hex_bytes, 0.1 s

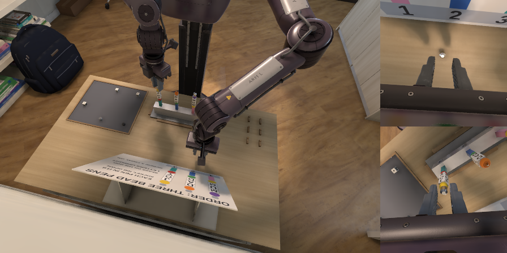R -98 538 497, 0 100 0, 76 0 -65, 20. L 76 673 273, 0 100 0, -97 0 22, 28. Base. Camera 786, 5 86 50, 100 -5 0

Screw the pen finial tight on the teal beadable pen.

8008008008018017F9E3F800800800800800800BEF800800800
